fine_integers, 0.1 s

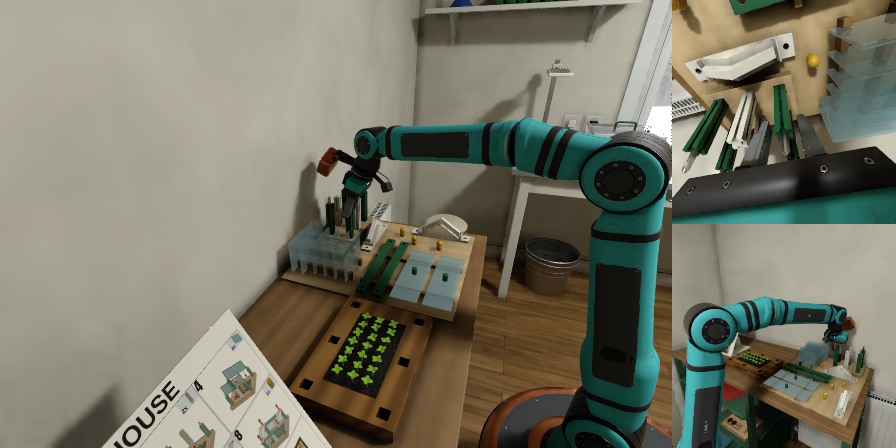R 744 -273 120, 34 -4 -94, 10 100 0, 36. Camera 423 697 620, 31 -83 -47, -94 -33 -4
74373,-27332,12024,1323,27937,-285,3582

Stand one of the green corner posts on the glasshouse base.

74368,-27335,12015,1324,27921,-301,0
